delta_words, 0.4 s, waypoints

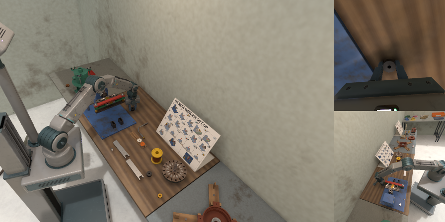R -173 1196 1283, -1 100 0, 94 0 33, 33. Base. Camera 2033, 6 68 73, 100 -9 0

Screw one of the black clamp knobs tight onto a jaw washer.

R up 6 tipaway 0 close 33
